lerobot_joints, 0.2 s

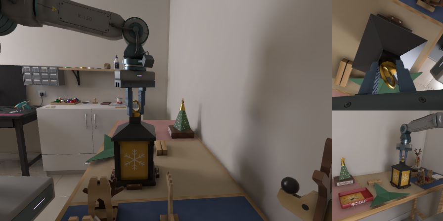R joints -58 14 -46 91 10 80 65, 487 155 217, -1 0 -100, -81 -59 1, 26. Torso joints 405. Camera 579 -365 327, 0 98 -20, 100 0 3
{"j1.pos": -57.5, "j2.pos": 13.6, "j3.pos": -45.6, "j4.pos": 91.1, "j5.pos": 9.7, "j6.pos": 79.8, "j7.pos": 64.8, "grip.pos": 24, "t1.pos": 404.8}

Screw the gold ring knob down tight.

{"j1.pos": -58.2, "j2.pos": 13.8, "j3.pos": -46.4, "j4.pos": 91.1, "j5.pos": 9.9, "j6.pos": 79.9, "j7.pos": 71.0, "grip.pos": 0, "t1.pos": 404.8}
